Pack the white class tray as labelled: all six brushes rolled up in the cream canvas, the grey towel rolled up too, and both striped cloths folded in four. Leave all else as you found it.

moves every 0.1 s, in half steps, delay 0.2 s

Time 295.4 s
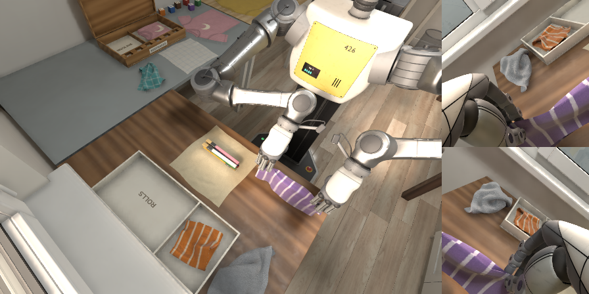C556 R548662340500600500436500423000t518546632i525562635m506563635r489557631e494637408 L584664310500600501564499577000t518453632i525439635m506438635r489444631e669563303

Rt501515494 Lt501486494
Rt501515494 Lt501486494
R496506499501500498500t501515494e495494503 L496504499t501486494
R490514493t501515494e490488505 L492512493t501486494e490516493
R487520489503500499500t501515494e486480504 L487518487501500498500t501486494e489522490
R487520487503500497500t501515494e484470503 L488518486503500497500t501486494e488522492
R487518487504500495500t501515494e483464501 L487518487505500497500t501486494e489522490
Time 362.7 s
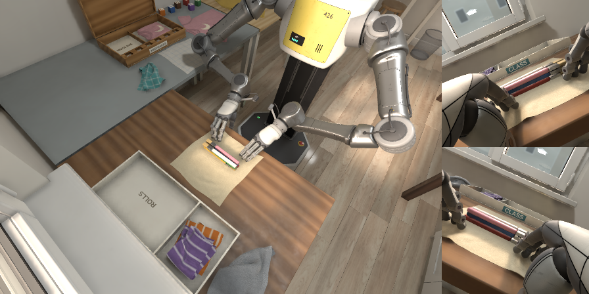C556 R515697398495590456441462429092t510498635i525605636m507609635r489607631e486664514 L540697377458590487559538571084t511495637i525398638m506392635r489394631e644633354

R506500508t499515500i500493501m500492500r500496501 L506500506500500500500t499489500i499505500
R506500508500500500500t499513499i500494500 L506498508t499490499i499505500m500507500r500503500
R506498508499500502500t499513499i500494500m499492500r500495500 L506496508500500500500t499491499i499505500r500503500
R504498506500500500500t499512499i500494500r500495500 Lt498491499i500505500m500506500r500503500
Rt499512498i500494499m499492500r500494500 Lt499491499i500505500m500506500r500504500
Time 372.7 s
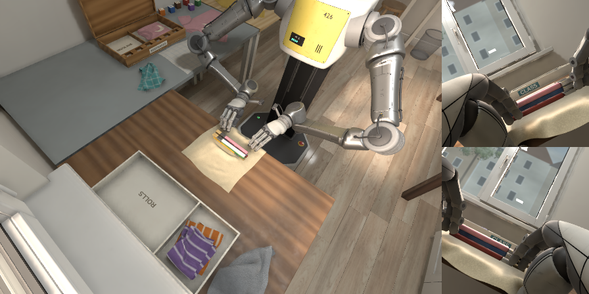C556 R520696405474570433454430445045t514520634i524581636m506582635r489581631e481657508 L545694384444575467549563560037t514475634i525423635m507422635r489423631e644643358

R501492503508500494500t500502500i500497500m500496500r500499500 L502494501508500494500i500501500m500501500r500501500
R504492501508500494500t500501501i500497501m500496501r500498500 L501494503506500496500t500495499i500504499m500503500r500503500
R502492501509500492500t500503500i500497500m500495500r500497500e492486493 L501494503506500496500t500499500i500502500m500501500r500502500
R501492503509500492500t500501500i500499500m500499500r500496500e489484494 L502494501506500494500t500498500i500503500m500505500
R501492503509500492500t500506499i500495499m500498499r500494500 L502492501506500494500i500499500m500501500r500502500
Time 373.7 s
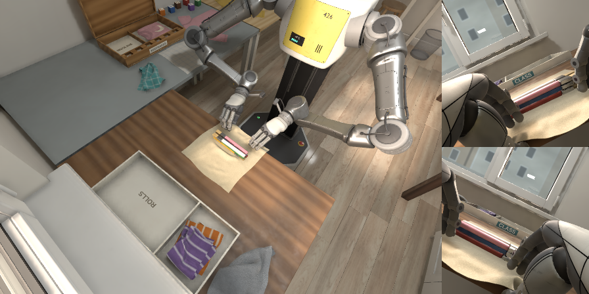C556 R521693405485583446446448434026t515529634i524571635m506573635r489572631e477650507 L546692384453585478556549567025t515470634i525430635m506428635r489430631e645636355

R502494501509500492500t500500501i500498500m500498500r500498500 L499494502508500494500t500501500i500499500m500499500r500502500
R501496503508500496500t500500501i500501500m500498500 L499496502506500496500t500495499i500503500m500501500r500504500
R501496503t500506498i500496499m500498499r500497500 Lt500500501i500501500m500502500r500501500
Rt501517495i499491498m500496499 Lt500499500i500501500m500501500
Rt502519494i499489497m500495499 Lt500492498i500504499m500503499r500503500
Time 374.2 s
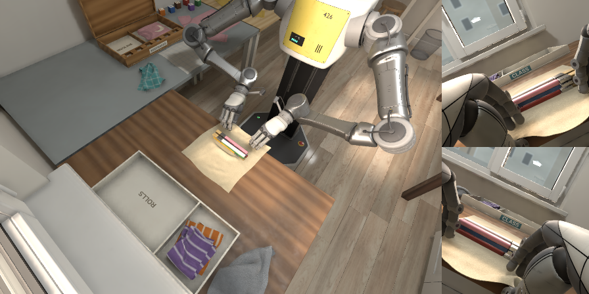C556 R521692406489587452443455431021t516533634i524569635m506571635r489568631e476648506 L546692384456588483558542570018t516466634i525433635m506432635r489434631e645633354

Rt500512496m500496499 Lt500499500i500501500m500501500r500499500
Rt499503500i500498500r500498500 Lt500495499i500502499r500502500
Rt499500500i500499500m500499500r500497500 Lt500491497i499505498m500503499r500503500
Rt498497502i500500501m500500501 Lt499503501i500498501m500499500r500498500
Rt498495502r500498500 Lt499506502
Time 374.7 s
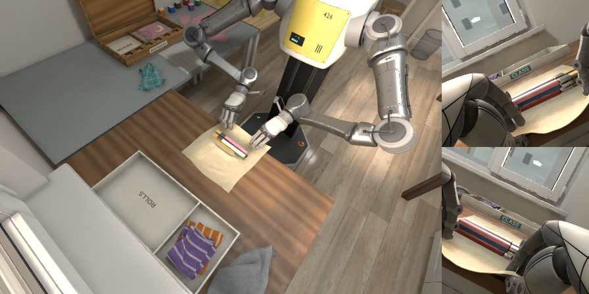C556 R521692406489587452443455431001t518546631i524561634m506565633r489563631e476648506 L546692384456588483558542570009t517460632i524436634m506434635r489436631e645633354

Rt498494502i501501501r500498500 Lm500498501
Rr500498500
Rt499497501
Rt499498501m500500501
Ri500501501 Li500501500
R500496500501500498500t499498500i500502500r500501500 L502496501
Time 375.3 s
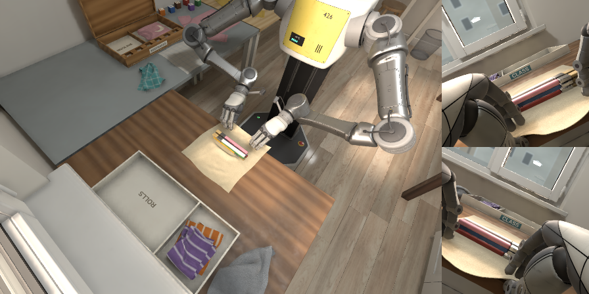C556 R521692406489587452443455431009t517538634i525562635m506566635r489560631e476648506 L546692384456588483558542570017t516466634i525433636m506433635r489432631e645633354

R500492500503500497500i500502500r500503500 L500492500501500498500t500499500m500501500r500501500
R500490500506500496500t500498500i500503500r500506500 L500490500i500501500
R500492500506500496500t500499501i500501501m500499500r500502500 L500492500503500499500i500502500
R500494500503500497500r500499500e494486492 L500494500503500499500t500499500i500501500r500504500
R501494498503500497500t500507498i499496499m500498499r500495500 L499496497503500497500t500495499i500503499m500502500r500507500
R499496497503500497500t500502500i500497500m500498500r500498500 L499496497503500497500t500499500i500501500m500501500r500501500
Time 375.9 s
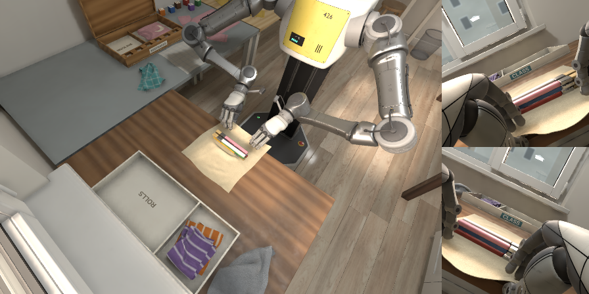C556 R521691405492589455442459429013t516536634i525565636m506565635r489564631e475646505 L545690384457589484558541570014t516465634i525435636m506434635r489433631e645632354

R498496499503500497500t501504500i500495500m500495500r500496500 L499496497503500497500t500497500i500504500m500504500r500502500
Rt500501501r500495500 Lt500497500i500504500m500505500r500504500
Rt501503501i500494500m500495500r500495500 Lt501496500i500505500m500505500
Rt501504500i500494500m500495500r500494500 Lt501496500i500505500m500505500r500506500
Rt501505500i500494499m500495500r500495500 Lt501496500i500505500m500505500r500505500
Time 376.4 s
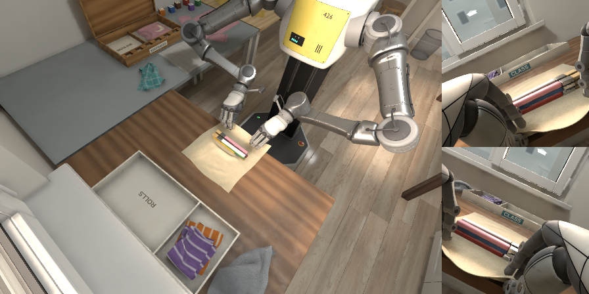C556 R520690405494590457441463429003t517541634i525559636m506560635r489557632e474644505 L545690383459590486559538571005t517460634i525440635m506439635r489440632e645630353

Rt501505500i500494499m500495500 Lt501496501i500506500m500505500r500506500
Rt501506500m500495500 Lt501496500i500506499m500505500
Rt501507499i499497499m500497499 Lt501494500m500505500
Rt502513496i498493498m500496498 Lt501493498i499504499m500502499
Rt503522492i497488495m499493496 Lt502484495i497508497m500504498
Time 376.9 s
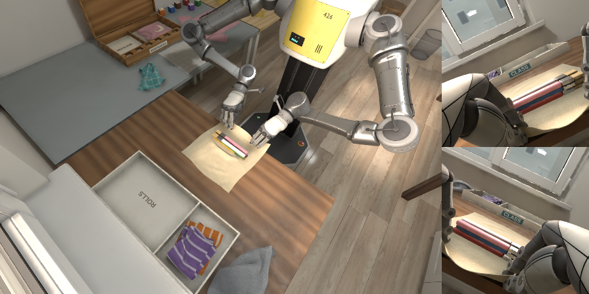C556 R520690405494590457441462429000t517542636i526554636m507555637r489552632e474644505 L545690383459590486559538571000t517458635i526445636m507445636r489448632e645630353

Rt503527489i496485494m499491496 Lt503476491i496513495m499507496
Rt503526489m499491495 Lt503473489i496515494m499508496
Rt503526489 Lt503473489
Rt503525489 Lt503473489
Rt503525490 Lt503473489
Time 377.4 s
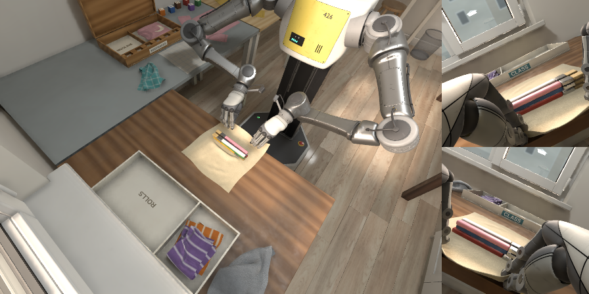C556 R520690405494590457441462429000t517545635i528552635m506555636r489552632e474644505 L545690383459590486559538571000t517457636i524445636m506447636r489448632e645630353

Rt503525490 Lt503473489
R502496501t503525490 Lt503473489
R501490498503500499500t503525490 L500490500503500499500t503473489
R497484497506500496500t503525490 L497482497506500496500t503473489
R496480494508500494500t503525490 L496480494508500494500t503473489e494468492
R496480494508500494500t503525490 L496482494509500492500t503473489
R494480494509500492500t503525490 L494482492509500492500t503473489
R492480491509500490500t503525490 L492482491509500492500t503473489
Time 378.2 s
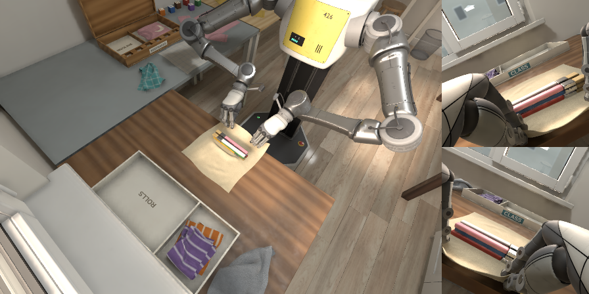C556 R520687404497592461440468427000t517545635i528553635m506555636r489552632e473640503 L544687382462592490560532573000t517457636i524445636m506447636r489448632e644625352

R491482489511500491500t503525490 L491480489511500491500t503473489
R489480488514500490500t503525490 L489480488512500489500t503473489
R488480486514500488500t503525490 L488480486514500488500t503473489
R486482485514500488500t503525490e489454482 L487480483515500486500t503473489
R487482483516500488500t503525490 L487484483515500486500t503473489
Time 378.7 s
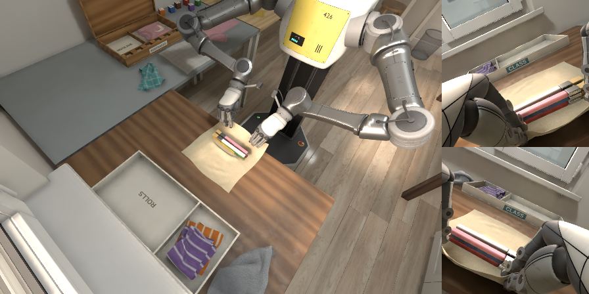C556 R517683401506596472438482424000t518545635i528553635m506555636r489552632e470632500 L542683379471596500563519576000t517457636i524445636m506447636r489448632e643616350

R487486483517500487500t503525490 L487486483517500487500t503473489
R487488483515500486500t503525490 L487488483516500488500t503473489e486456498
R486490485514500488500t503525490 L488492484514500488500t503473489e484460499
R486494485514500490500t503525490 L488494484513500487500t503473489
R486494485514500490500t503525490 L488494486513500487500t503473489
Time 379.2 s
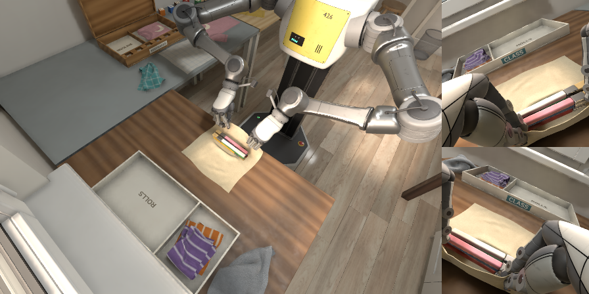C556 R514680397518597486437501423000t518545635i528553635m506555636r489552632e468621495 L538680375483597515564499577000t517457636i524445636m506447636r489448632e640604349

R488494486514500490500t503525490 L488494486512500489500t503473489
R488496486514500490500t503525490 L488496486514500490500t503473489
R490500486514500488500t503525490 L490500486514500488500t503473489
R490500486513500487500t503525490 L489500488513500487500t503473489
R489502488512502489500t503525490 L489502488512500489500t503473489
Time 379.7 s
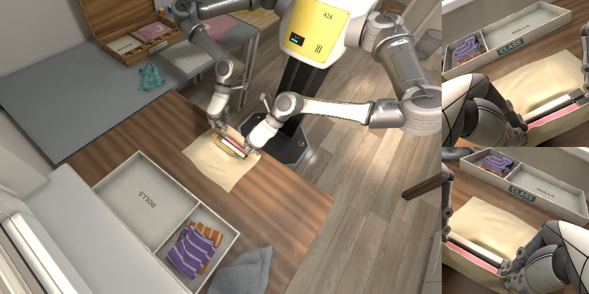C556 R510679393528596500438518424000t518545635i528553635m506555636r489552632e468615491 L535679371494596528563482576000t517457636i524445636m506447636r489448632e635598350

R490502491511502491500t503525490 L490502486512500489500t503473489
R492506491513500492500t503525490 L493506489512500489500t503473489e473484506
R492506491511500491500t503525490 L492506491511500491500t503473489
R492506491511500491500t503525490e507490477 L492504491509500492500t503473489
R492506491509500492500t503525490 L494504494509500492500t503473489
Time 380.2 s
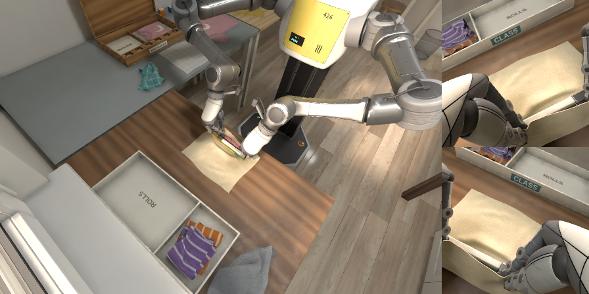C556 R508681390538592511440534427000t518546635i528553635m506555636r489552632e470613486 L533681368504592540560466572000t517457636i524445636m506447636r489448632e629594351

R494506494508500494500t503525490 L496506494509500492500t503473489
R496506494508500494500t503525489 L496506494506500494500t503473489
R497506495508500494500t503524489 L496506494506498494500t503473489
R497506497506500494500t503524489 L497508497506500494500t503473489
R499502497t503525490 L499504497503500497500t503473489
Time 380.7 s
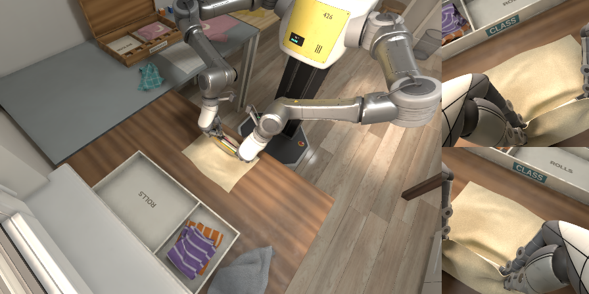C556 R506683388545587519443544431000t518546635i528553635m506555636r489552632e471612481 L531682366510588547558456569000t517457636i524445636m506447636r489448632e624594352

Rt503525490 Lt503473489
Rt503525490 L503498503500500500500t503473489
Rt503525490 L503498503t503473489
Rt503525490 Lt503473489
Rt503525490 Lt503473489
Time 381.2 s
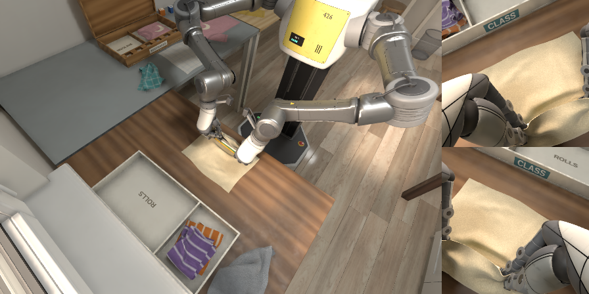C556 R506683387547586521444547432000t518546635i528553635m506555636r489552632e472612481 L531683366512586550556453568000t517457636i524445636m506447636r489448632e623595352

R499500502502500501500t503524490 Lt503473489
R498500499505500497500t503524490 L499500497504500495500t503473489
R496500494509500492500t503524490 L496500494509500492500t503473489
R494502492512500489500t503524490 L494502494511500491500t503473489
R494502494512500489500t503524490 L496502494511500491500t503473489
R496500494511500491500t503524490 L496502494512500489500t503473489
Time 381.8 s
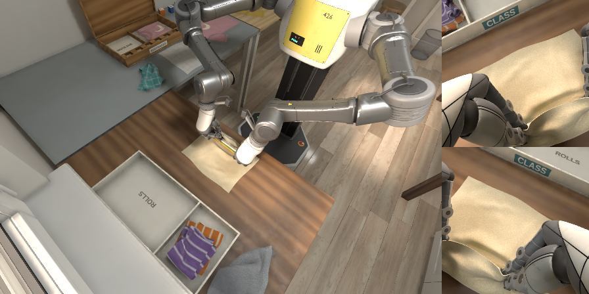C556 R505684387550583525446552434000t518546635i528553635m506555636r489552632e473612477 L530684365515583553554448566000t517457636i524445636m506447636r489448632e620596353

R496500494511500493500t502518493i495490496m500492496 L496502494511500491500t502479493i498511496m500505498
R499500497508500496500t502515495i495492497m500493497 L499500497506500496500t502485495i499509497m500503498e477504507
R500498500503500499500t502515495 Lt502485495e486498504
Rt502515495 L501496503500500500500t502485495
Rt502516494i496490496 L501498503t502485495
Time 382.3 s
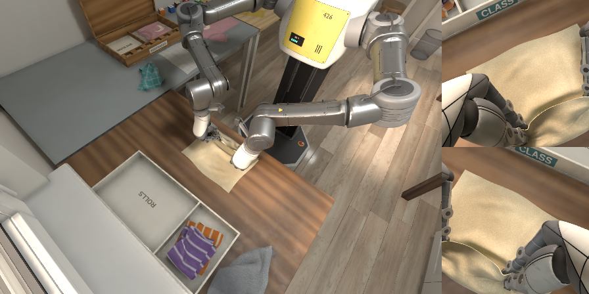C556 R504684385555577532450562439000t518545635i527554636m506555637r489552632e475612473 L529684363521577560550439561000t517457636i525445636m506447636r489448632e616597354

Rt502517494 Lt502484495
Rt502517494i497489496 Lt502484495m500504498
Rt502517494 Lt502485495
Rt502518494 Lt502485495
Rt502517494i497490496m500494497 Lt502486495i498507497m499503498
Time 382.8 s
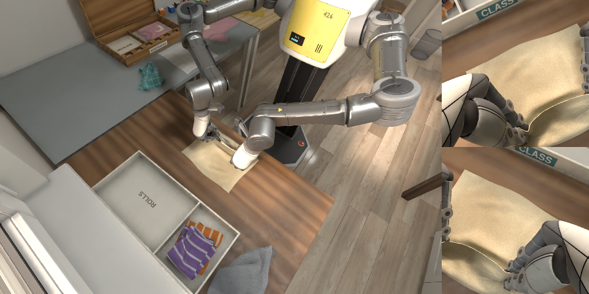C556 R504684385555577532450562439000t518545635i526554636m506555637r489552632e475612473 L529684364521577561550438561000t517457636i526445636m507447636r489448632e616597355

Rt501508496i498497498m500500497r499505500 Lt501493497i499500499m500498499r500495500
Rt499496498i499507501m500508499r500507500 Lt500502499i499493500m500491500r500493500
Rt499491499i499512500m500511500r500511500 Lt499506499i500488500m500489500r500489500
Rt499492499i500514500m500509500r500508499 Lt499508499i499492498m500490500r500493499
Rt499494500m500504500r500507500 Li500493499m500495500r500493500
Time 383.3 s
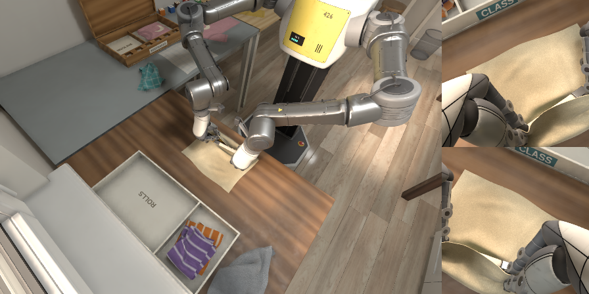C556 R504684385555577532450561439000t517542634i525555636m506559635r489557631e475612473 L529684364521577561550438561000t517458635i525443636m507441635r489443631e616597354

Ri500503499 Lt500502500
Li500499501
Ri500499500
Rt500501500
hold
hold
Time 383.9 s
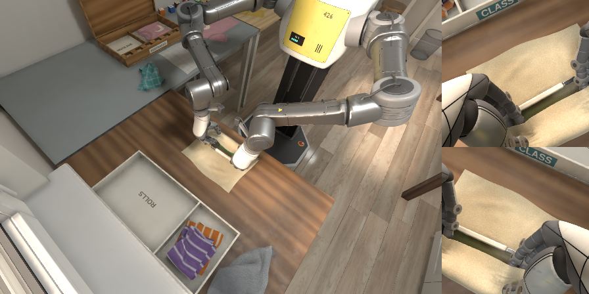C556 R504684385555577532450561439014t516535634i525566635m506566635r489566631e475612473 L529684364521577561550439561014t516465634i525435636m507434635r489434631e616597354

R500500500494500504500t500498500i500502500m500502500r500502500 L500498500494500504500t500502500i500498500m500498500r500498500
R501500498489500509500r500503500 L500498500489500509500
R499498497486500510500t499496500i500503500m500503500r500504500 L501498498486500510500t499503500i500496500m500496500r500496500
R498498499486500510500t500498500r500502500 L498500499486500510500t500501500i500499500m500499500r500499500
R499500497486500510500t499497500i500503500m500504500r500503500 L498500499486500512500t499503500i500496500m500497500r500496500
R499502497488500511500i500502500m500502500r500501500 L499500497487500513500t500501500i500499500m500499500r500499500
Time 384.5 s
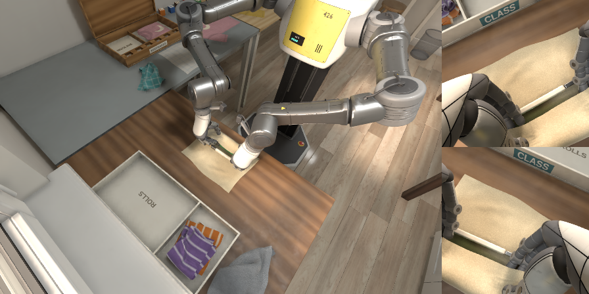C556 R503684384550582526446553435020t516533634i525568635m506568635r489569631e474612476 L528684363516583554554447565019t516467634i525432635m507431635r489431631e619595354

R499500497488500511500t499496500i500504500m500504500r500504500e496498505 L499500497488500511500t499504500i500496500m500496500r500496500
R498500499486500510500t500498500i500502500m500501500r500502500 L499502497488500511500t500501500i500499500m500499500r500499500
R498500499486500510500t499496500i500504500m500504500r500504500 L499500497486500512500t499504500i500496500m500496500r500496500e507500498
R498500499486502510500t500499500i500501500m500501500r500501500 L500500500486500512500t500501500i500499500m500499500r500499500
R499500497488502511500t499496500i500504500m500504500r500504500 L500500500488500511500t499504500i500496500m500496500r500496500
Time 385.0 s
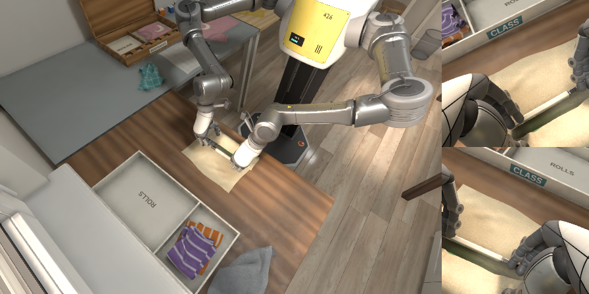C556 R502685383542590515442539429027t515529634i525573635m507573635r489573631e472613480 L527685361507590543559461571026t515470634i525428636m507428635r489428631e623595352

R501500498489500509500 L500502500489500509500t499504500i500496500m500496500r500496500
R503500499492500506500 L500500500494500506500i500497500r500497500
R502500501
hold
hold
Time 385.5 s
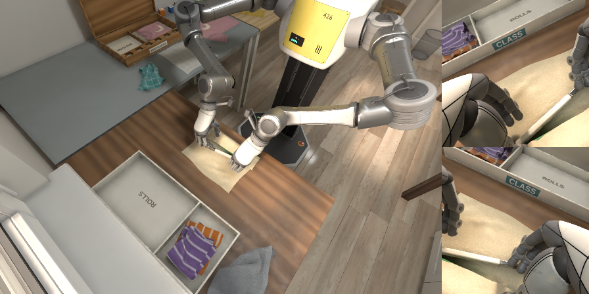C556 R501686382535594506439528426036t514525634i525577635m507577635r489577631e471615482 L526686360500594535562473574036t514475634i525423636m507423635r489423631e625597352

hold
R500490500503500499500 L502494501503498499500
R497482497506500496500 L500492500504500495500
R496482494506500494500 L500492500506500494500
R494488492506498494500 L500494500509500492500
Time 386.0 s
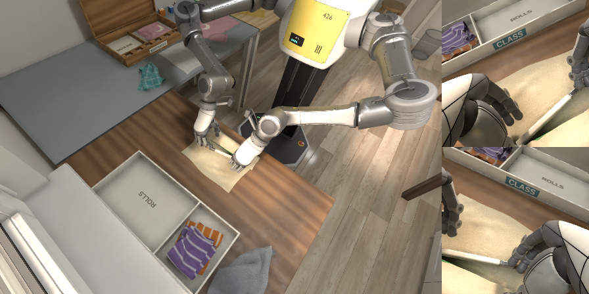C556 R501684381536593508439530427036t514525634i525577635m507577635r489578631e472613481 L526685360501593536561470574036t514475634i525423636m507423635r489423631e624596352

R488492486509498492500 L501496498509500492500
R483496480511500491500 L500500500511500491500
R480500479513502492500 L498504499512500489500
R483502480513500492500 L498504499512500489500e472498510
R488508486511500491500 L500504500511500491500
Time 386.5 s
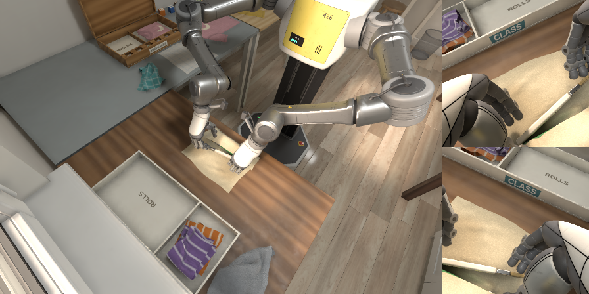C556 R497683377543588517442542430036t514525634i525577635m507577635r489578631e474611475 L526685360509589546558458570036t514475634i525423636m507423635r489423631e620595353

R494514494511500491500 L500504500511500491500
R499516497509500492500 L502504501509500492500
R500514500506500496500 L501504503506500494500
R501508503
R504500506
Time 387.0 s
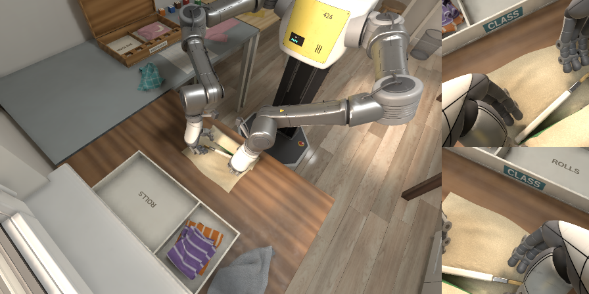C556 R495687375550583525446553434036t514525634i525577635m507577635r489578631e479613468 L526687360515583554554447565036t514475634i525423636m507423635r489423631e616596355

R508498509 L505498504
R510498514 L506498506
R512498516e496498505 L506498506
R513498517e496496507 L504498506
R515498518e496498505 L506498508
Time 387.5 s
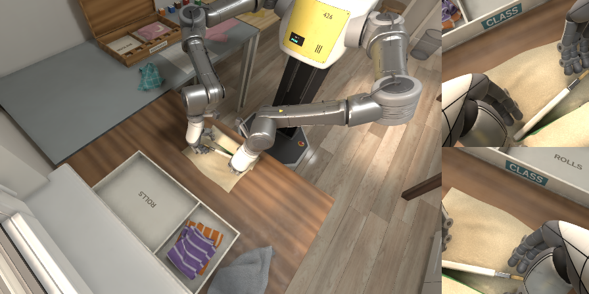C556 R497687377550583525446553434036t514525634i525577635m507577635r489578631e477613470 L527687361516583554554447565036t514475634i525423636m507423635r489423631e616596354

R515498518 L506498508
R513498517 L506498508
R512498514 L506498508
R512498514 L506498508
R511498512 L508498507
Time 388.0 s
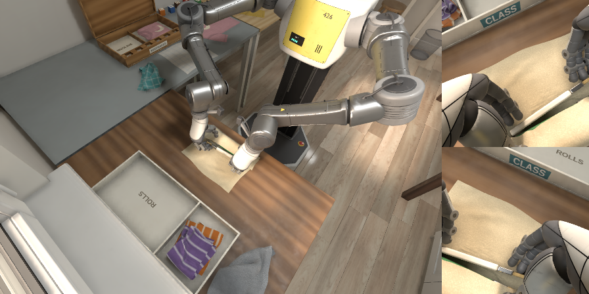C556 R501687381550583525446553434036t514525634i525577635m507577635r489578631e475612473 L528687362516583554554447565036t514475634i525423636m507423635r489423631e617595354

R509498511 L508500507
R509498511 L506500508
R511498512 L508498509
R511498512 L508498509
R509498511 L508498509
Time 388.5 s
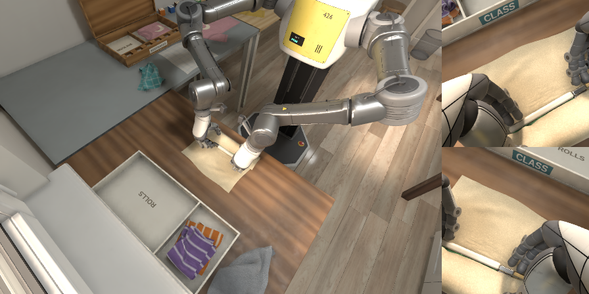C556 R503687384550583525446553434036t514525634i525577635m507577635r489578631e474612475 L529687364516583554554447565036t514475634i525423636m507423635r489423631e619595354

R509498511 L508498509
R509498511 L508498509
R509500511 L508498509
L506498506
hold
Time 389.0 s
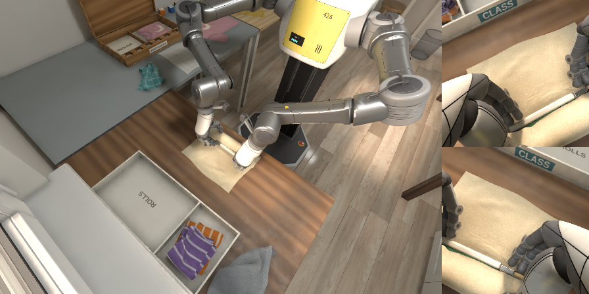C556 R505687387550583525446553434036t514525634i525577635m507577635r489578631e473612477 L531687366515583554554447565036t514475634i525423636m507423635r489423631e620594353

hold
hold
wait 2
L503498505
hold
hold
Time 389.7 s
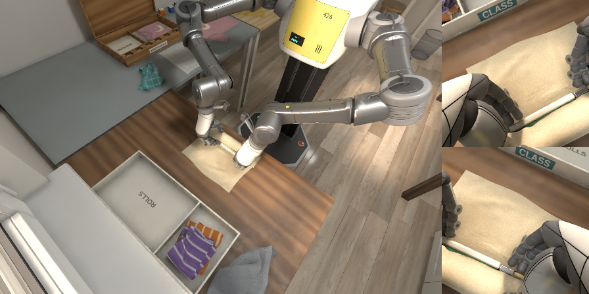C556 R505687387550583525446553434036t514525634i525577635m507577635r489578631e473612477 L531687366516583554554447565036t514475634i525423636m507423635r489423631e620594353

hold
hold
R503498503491500508500i500499500 L504500501491500508500t500499500i500501500m500501500r500501500
R504500506485500514500t500501500m500499500r500499500 L505502504482500515500t500498500i500502500r500502500
R504500506486500512500t500504500 L504500506482500515500t500496499m499500500r500504500e514498496
R503500505489500509500t501509498i499497499m500498499r500494500 L504500506488500511500t501492498i500504499m500501500r500505500
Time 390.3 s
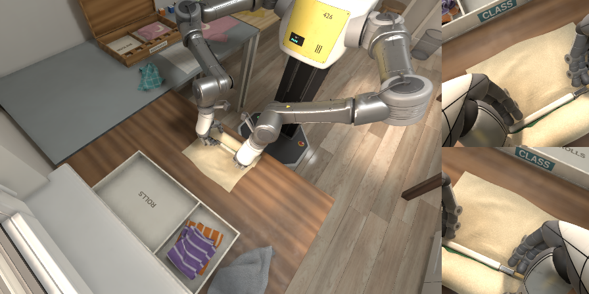C556 R505687387547586522444548432036t514524634i525577635m507577635r489578631e472613480 L531687366513586550556452568035t514475634i525424636m507423635r489423631e623594352

R501500503492500504500t500501500i499500500m500499500r500498500 L503502505494500504500t501486497i500506498m500503499
Rt500505499i500497500m500498500r500496500 L501506503t501487497i499506498
R501502498t500509498i500494499m500497499r500497500 Lt501486497i499507499m500504499r500501500
R501498498t501511498i500493499m500496499 L501498498t500492498m500503500r500502500
R500496500503500499500t499497501i500500501m500498500r500501500 L501496498503500499500t498510503i501496502m500500501r500501500
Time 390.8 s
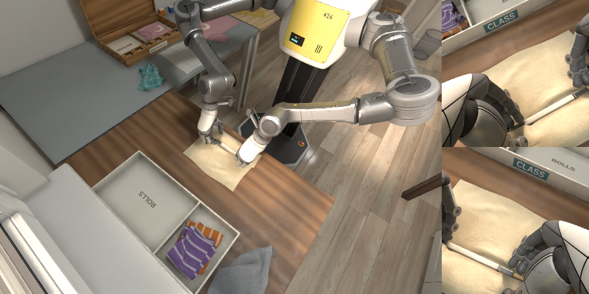C556 R505688387542589516442540429028t515530633i525574635m507574635r489573631e471614482 L531688367507590544559461571016t517461631i524431634m506426634r489428631e624594352

R498498499503500497500t499495502i500502501m500501501r500499500 L498498499503500497500t498512504i501497502m500502501r500501500
R499500497506500496500t499502500i500498500m500499500r500499500 L498500499506500496500t498509503i501497501m500499501r500502500
R497500497506500496500t500500501i500498500m500498501r500497500e507494483 L497500497506500494500t500496499i500503499m500501500r500504500
R496498494508500494500i501500500m500500501e509492480 L496498494509500492500t500499500i500501500m500501500r500501500
R496498494511500493500t500504499i500498499m500499499r500497500 L496498494511500491500t500499500i500503500m500505500r500502500
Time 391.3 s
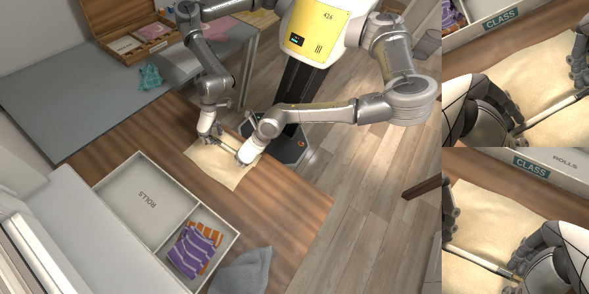C556 R505688386545587519443544431020t516535633i524570635m507572635r489570631e472613480 L531688366510588547557457569021t516467634i525431635m506428635r489431631e622593353

R496500494514500490500t500501500i500499500m500498499 L496500494514500490500
R496498494514500488500t500501500i500497500m500495500r500498500 L496498494514500488500m500505500
Rt500504499i500499500m500499500 L499500497509500490500t500496499i500502499m500500499
Rt501514496i499494498m500497499 Lt500501500i500500501m500501500
R501498503500500500500t500499501i500499501m500498501 Lt500499500i500500501
